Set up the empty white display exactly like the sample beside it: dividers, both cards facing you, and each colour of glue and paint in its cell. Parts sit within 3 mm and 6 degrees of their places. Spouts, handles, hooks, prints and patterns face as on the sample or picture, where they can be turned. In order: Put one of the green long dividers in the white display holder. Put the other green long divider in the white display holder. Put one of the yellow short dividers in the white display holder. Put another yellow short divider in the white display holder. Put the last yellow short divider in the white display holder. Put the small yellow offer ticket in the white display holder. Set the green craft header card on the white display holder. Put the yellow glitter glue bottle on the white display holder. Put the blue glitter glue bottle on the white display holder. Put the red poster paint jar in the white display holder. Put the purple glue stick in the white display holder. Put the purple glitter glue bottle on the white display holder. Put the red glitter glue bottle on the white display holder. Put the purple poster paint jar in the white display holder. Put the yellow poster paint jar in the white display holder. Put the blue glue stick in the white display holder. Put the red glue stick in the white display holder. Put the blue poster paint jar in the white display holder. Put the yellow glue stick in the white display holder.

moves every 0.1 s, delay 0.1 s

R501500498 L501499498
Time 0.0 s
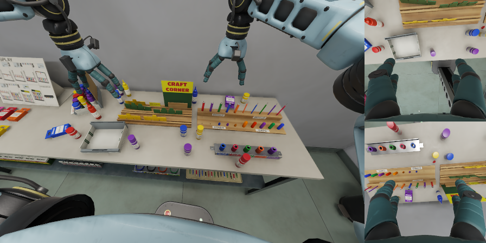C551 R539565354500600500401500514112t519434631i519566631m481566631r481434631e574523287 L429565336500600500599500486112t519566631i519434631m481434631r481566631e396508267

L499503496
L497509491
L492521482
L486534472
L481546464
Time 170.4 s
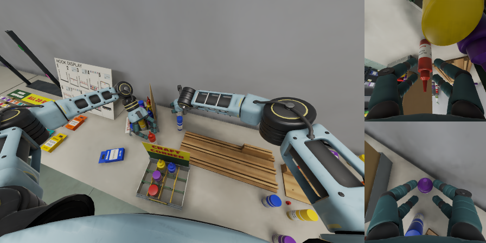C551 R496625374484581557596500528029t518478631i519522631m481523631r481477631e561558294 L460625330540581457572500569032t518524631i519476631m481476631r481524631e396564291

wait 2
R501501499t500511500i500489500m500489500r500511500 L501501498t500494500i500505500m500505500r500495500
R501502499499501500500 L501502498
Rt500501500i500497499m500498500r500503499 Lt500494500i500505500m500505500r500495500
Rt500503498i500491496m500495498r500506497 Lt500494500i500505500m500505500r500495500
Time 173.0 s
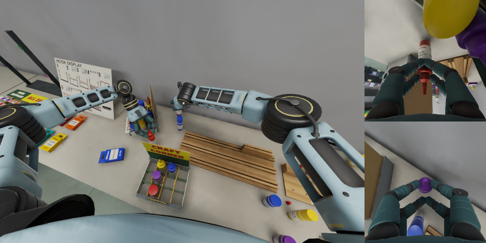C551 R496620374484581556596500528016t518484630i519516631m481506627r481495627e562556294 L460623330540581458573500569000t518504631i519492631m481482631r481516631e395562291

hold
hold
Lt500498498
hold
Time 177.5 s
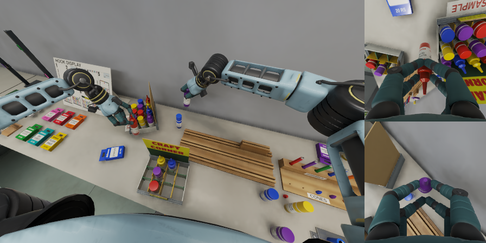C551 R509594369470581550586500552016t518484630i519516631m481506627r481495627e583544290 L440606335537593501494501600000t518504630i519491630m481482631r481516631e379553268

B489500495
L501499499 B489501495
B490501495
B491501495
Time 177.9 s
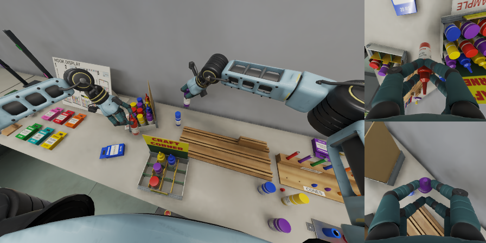C551 R509594369470581550586500552016t518484630i519516631m481506627r481495627e583544290 L440606335537593501494501600000t518504630i519491630m481482631r481516631e379553269

B492500496
B493500497
B494500497
B495501497
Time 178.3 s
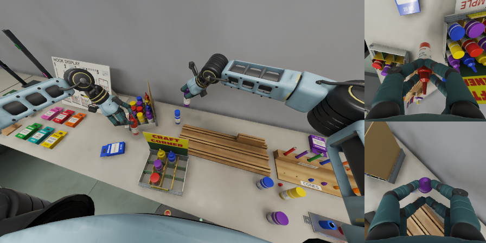C551 R509595369470581550586500552016t518484630i519516631m481506627r481495627e583544290 L440606335537593501494501600000t518504630i519491630m481482631r481516631e379553269

hold
B498500499
B492500497
B480501491
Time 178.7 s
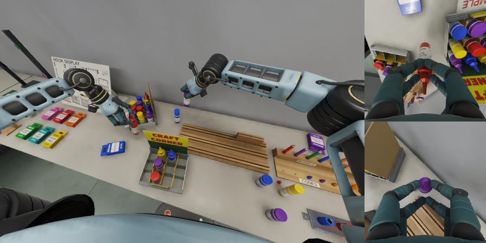C551 R509594369470581550586500552016t518484630i519516631m481506627r481495627e583544291 L440606335537593501494501600000t518504630i519491630m481482631r481516631e380553269

L501498496501500500500 B466502483
Rt500512496i500479491 B454503477
B444504473
B437505469
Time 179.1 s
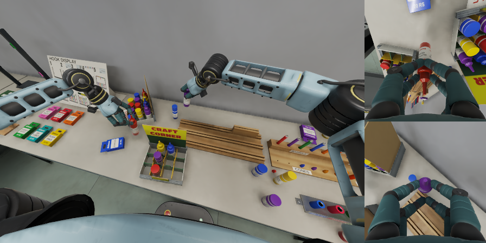C552 R509595368470581550586500552016t518484630i519516631m481506627r481495627e583544289 L440606333537593501494501600000t518504630i519491630m481482631r481516631e379553266

B434506467
B434506467
B436505469
B442504471
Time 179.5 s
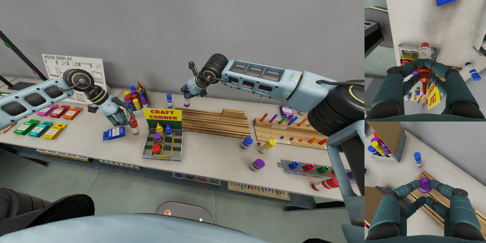C551 R509594369470581550586500552016t518484631i519516631m481506627r481495627e583544290 L440606335537593502494500600000t518504630i519491630m481482631r481516631e379553268

B451504475
B462503481
B474502488
hold
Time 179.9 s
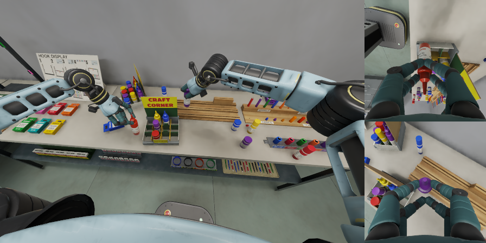C551 R509594370470581550586500552016t518484631i519516631m481506627r481495627e583544292 L440606335537593502494500600000t518504630i519491630m481482631r481516631e379553270

hold
hold
hold
hold
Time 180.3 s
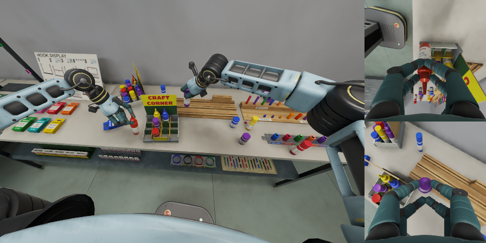C551 R509595369470581550586500552016t518484631i519516631m481506627r481495627e583544290 L440606335537593502494501600000t518504630i519491630m481482631r481516631e379553268

hold
hold
hold
hold
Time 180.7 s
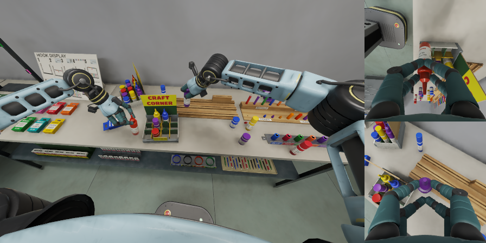C551 R509594369470581550586500552016t518484631i519516631m481506627r481495627e583544291 L440606335537593502494500600000t518504630i519491630m481482631r481516631e379553269

hold
hold
R496497491 L503496502501496500500
R492496483500499500500 L505493507501492500500
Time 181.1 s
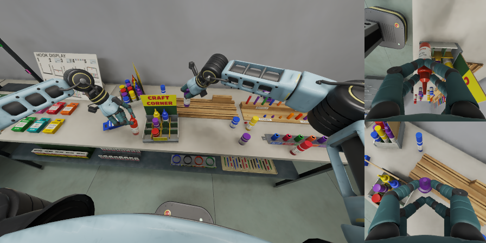C551 R509595369470581550586500552016t518484631i519516631m481506627r481495627e583544290 L440606335537593502494501600000t518504630i519491630m481482631r481516631e379553268

R487494466500497500500 L507490512502485500500
R482492454500495500500 L508488515503480500500
R470493459501494500500 L509486515504476499500
R459496474500493500500 L510486516505474498500
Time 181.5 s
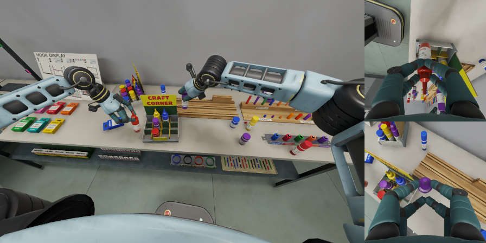C551 R505593361469581549585500553016t518484631i519516631m481506627r481495627e585542289 L442604338537593507482499598000t518504630i519491630m481482631r481516631e380553269

R458500493 L510486517505473497500
R465504505500496501500 L509486518505473496500
R479506507 L510486518505474495500
R490506505 L511485517505474494500
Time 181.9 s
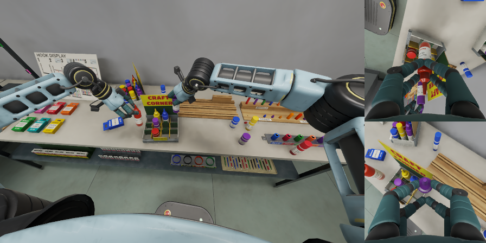C551 R494593357466581547581500558016t518484631i519516631m481506627r481495627e579542292 L444600344535591521456495590000t518504630i519491630m481482631r481516631e380553270

L512485516505475493500
L511486517506475492500
L510488518506475491500
L510490518506476490500
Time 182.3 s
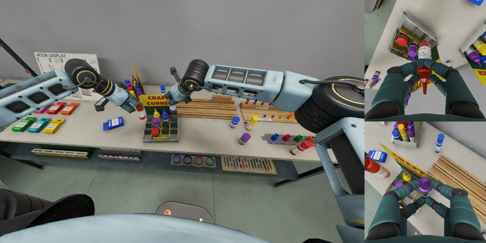C551 R491594358465581548581500559016t518484631i519516631m481506627r481495627e576543292 L447596350533588535434495575000t518504630i519491630m481482631r481516631e380553271

L509493516505479491500
L508497514504483492500
L506501509503489495500
L504504505502493497500
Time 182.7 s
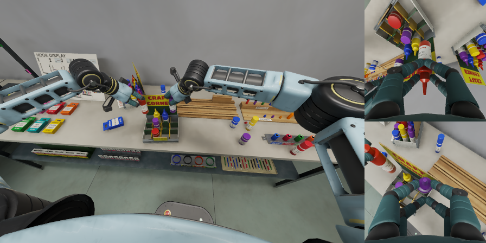C551 R491595358465581548581500559016t518484631i519516631m481506627r481495627e576543292 L450594355531583547418498557000t518504630i519491630m481482631r481516631e381553273

hold
L501502499
hold
hold
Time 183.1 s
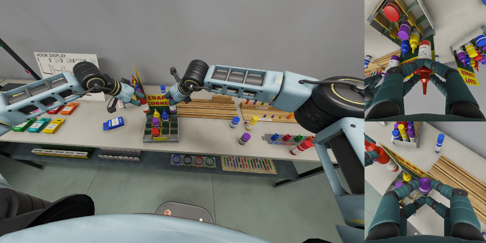C551 R491595358465581548581500559016t518484631i519516631m481506627r481495627e576543292 L450595357530581550415500552000t518504630i519491630m481482631r481516631e381553273

hold
hold
hold
R501503499501495499500 L501506499
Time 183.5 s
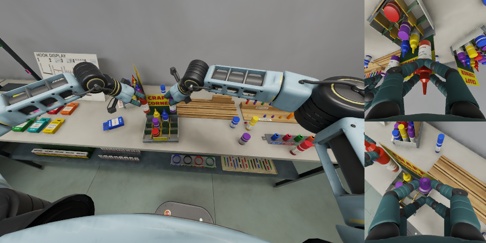C551 R491595358465581548581500559016t518484631i519516631m481506627r481495627e576543292 L450595357530581550415500552000t518504630i519491630m481482631r481516631e381553273

R502508500501490499500 L501514499
R502521500501489498500 L501528499
R502534501501491499500 L501538499
R502545500 L501546499i500504499
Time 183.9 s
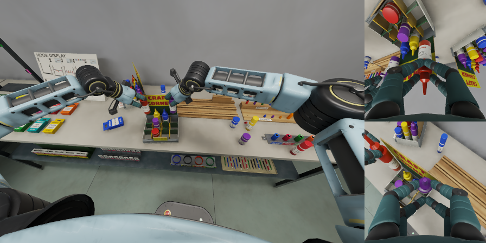C551 R491597358463581546576499565016t518484631i519516631m481506627r481495627e576545292 L450598357530581550415500552000t518504630i519491630m481482631r481516631e381554273

R501551499 L501549499
R501553498 L501549498e504509506
R501551498 L501547498e504509506
R502544498 L501539497e504507506
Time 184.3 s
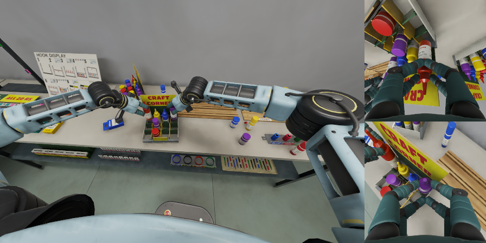C551 R491611359461581544573498568016t518484631i519516631m481506627r481495627e576552293 L450613357530581550415500552000t518505630i519491631m481482631r481516631e382557274

R501534498 L500530497
R501522498 L501519498
R501513498 L500510498
L500505499
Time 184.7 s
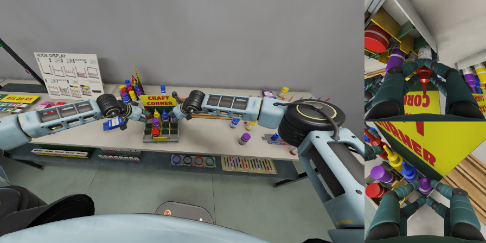C551 R491623358461581544573498568016t518484631i519516631m481506627r481495627e574558293 L450624357530581550415500552000t518505630i519492631m481482631r481516631e383559275

hold
L501500499
hold
hold
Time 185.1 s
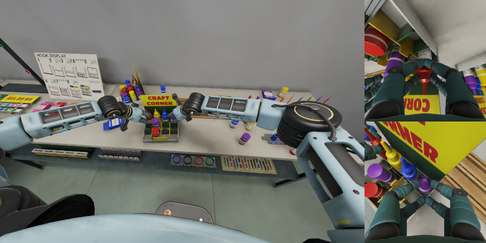C551 R491625359461581544573498568016t519484631i519516631m481506627r481495627e574559293 L450625357530581550415500552000t518505630i519492631m481482631r481516631e383560276

hold
R501500499t500507498i500490496m500496498r500504498 L501499499t500502500i500500499m500503499r500497499
Rt499500500i500499500m500499500r500499500 L501498499t500516502i500487501m500493500r500507500
Rt500498500i500502500m500502500r500498500 Lt500529501i500472501m500483500r500518500
Rt500496500i500504500m500504500r500496500 Lt500531500i500470500m500480500r500521500
Rt500489500i500510500m500514502r500487502 Lt500521499
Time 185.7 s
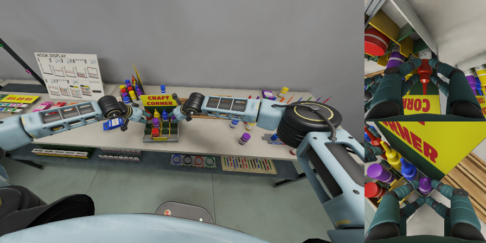C551 R491625359461581544573498568019t518482631i519518631m481507627r481493627e574559293 L450625357530581550415500552022t518519632i519481632m481476631r481522631e383560276

Rt500477500i500523499m500527503r500473503 Li500490499
Rt500482500i500519500m500526503r500474503 Lr500504500
Rt500490500i500512500m500519502r500480502
Lt500499500
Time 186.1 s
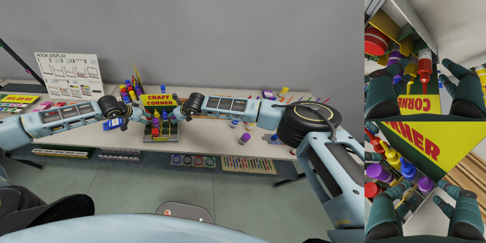C551 R491625358461581544573498568055t518463631i519535631m481529630r481472630e574559293 L450625357530581550415500552063t518540631i519461631m481462631r481538631e383560276

Rm500505500 Lt500499500
Rr500497500 Li500501500
hold
R501496499 L500496499
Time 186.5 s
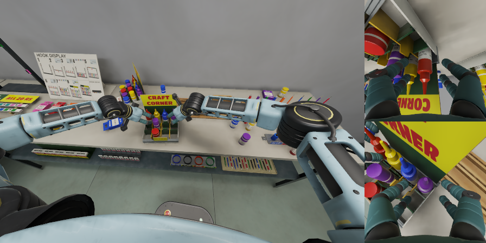C551 R491625359461581544573498568061t518461631i519539631m481538631r481462631e574559293 L450625357530581550415500552062t518539631i519461631m481461631r481538631e383560276

R501488499 L500489499
R503476498499500500500 L499476499
R507462496498501501500 L495459499499501501500
R515456493495503502500 L486448498497504504500
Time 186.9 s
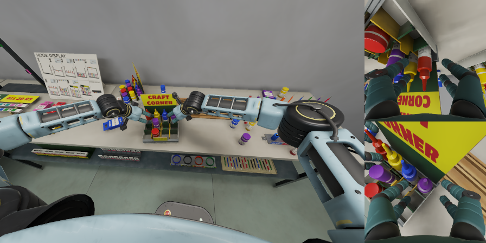C551 R491623358461581544573498568061t518461631i519539631m481539631r481461631e575558293 L450623357530581550415500552062t518539631i519461631m481461631r481538631e383559275

R527464490490508503500 L469445498494508507500
R537478487485511504500 L453450498491513509500
R544491486481514505500 L441455498489516510500
R546499485479515505500e530498489 L436460498488518509500
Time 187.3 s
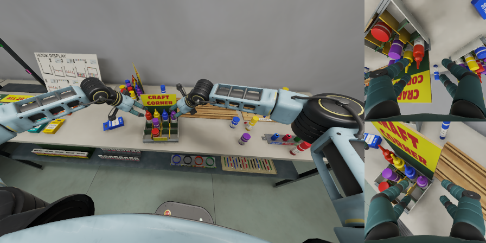C551 R497612356462583540577505563061t518461631i519539631m481539631r481461631e581553292 L443608357528585545418497557062t518539631i519461631m481461631r481538631e381555272

R547503485478516505500e527500489 L437464498488518508500
R547504484478516504500 L444469497489516507500
R547505484478517504500 L457476497492512505500
R548505484478517503500 L470483497494508504500
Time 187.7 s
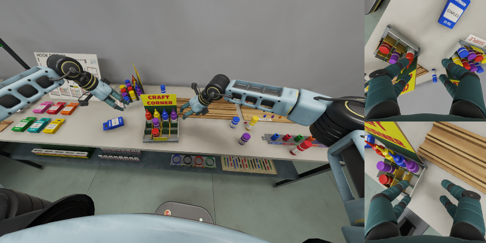C551 R511612352463589528585521547061t518461631i519539631m481539631r481461631e590552288 L424597356527592529429498571062t518539631i519461631m481461631r481538631e380552269

R548505484478517502500 L482490498
R548506484478517501500 L490494499
R547506484478517500500
R547506484478518500500
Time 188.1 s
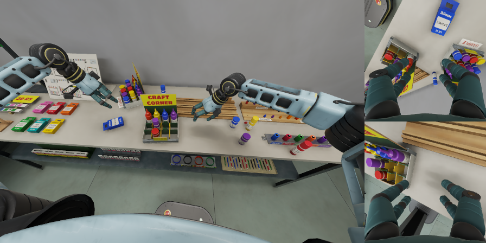C551 R525613347464592514591532526061t518461631i519539631m481539631r481461631e597553284 L416593356526594523435500576062t518539631i519461631m481461631r481538631e380552270

R547506484479518499500
R547505484479518498500
R547505484479517498500
R547505484479517497500
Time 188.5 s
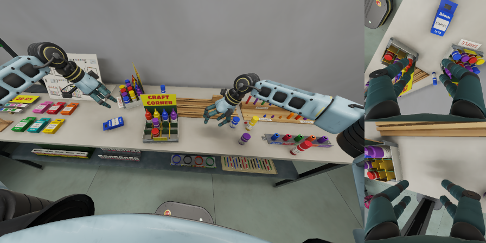C551 R539615343466594500594534501061t518461631i519539631m481539631r481461631e602553280 L415592356526594523435500576062t518539631i519461631m481461631r481538631e380552270

R547505485479517496500
R547506485480517495500
R547506485480517495500e504498497
R547506484480517494500
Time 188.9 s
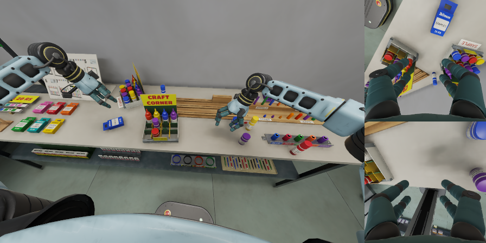C551 R553617338467593486593529477061t518461631i519539631m481539631r481461631e605554278 L415592356526594523435500576062t518539631i519461631m481461631r481538631e380552270

R546505484480517493500
R546506484480517492500
R545508484480517492500
R542510486482515492500
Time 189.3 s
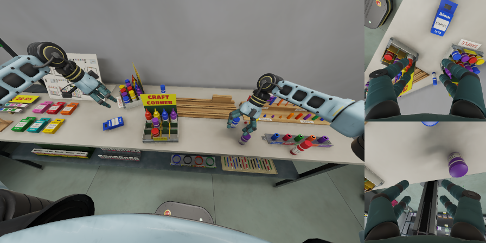C551 R567618334469591472588516456061t518461631i519539631m481539631r481461631e606553277 L415592356526594523435500576062t518539631i519461631m481461631r481538631e380552270

R535513488486511494500
R526513491491507495500
R515512494
R507509496
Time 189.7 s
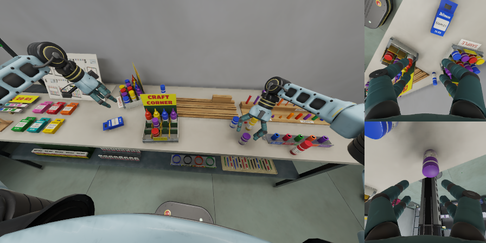C551 R579622330471588462582502442061t518461631i519539631m481539631r481461631e606555277 L415592356526594523435500576062t518539631i519461631m481461631r481538631e380552270

hold
hold
hold
hold
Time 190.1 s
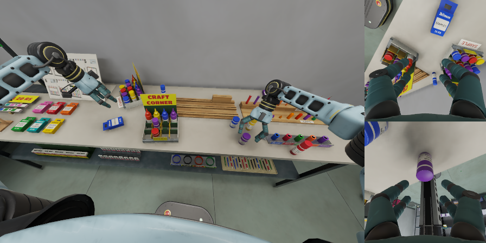C551 R580624329472587460581500441061t518461631i519539631m481539631r481461631e606556277 L415592356526594523435500576062t518539631i519461631m481461631r481538631e380552270

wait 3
R500500499
hold
hold
R500507499t500510500i500491500m500490500r500510500
R500514498t500512500i500488500m500488500r500512500
R500518498500499501500t500512500i500488500m500488500r500512500
R500517498t500512500i500488500m500488500r500512500
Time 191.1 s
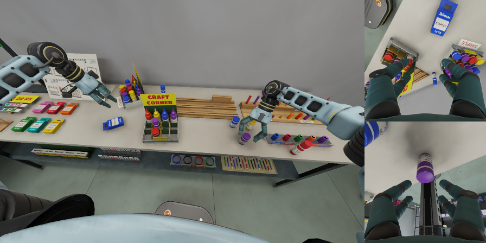C551 R580626329472587460581500442048t518469631i519533631m481532631r481467631e605557277 L415592356526594523435500576062t518539631i519461631m481461631r481538631e380552270

R500512499t500502499i500496499m500497499r500503499
R500506499501500500500t500506498i500490497m500491498r500509498
Rt500510496i500483494m500486495r500515495
Rt500513496i500480493m500482494r500518494
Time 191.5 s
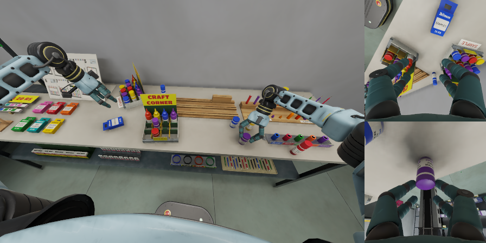C551 R580630329471587460582500442033t518476631i519525631m481523630r481477630e604559278 L415592356526594523435500576062t518539631i519461631m481461631r481538631e380552270

Ri500481494m500487496r500513496
Rt500513497i500480494
hold
hold
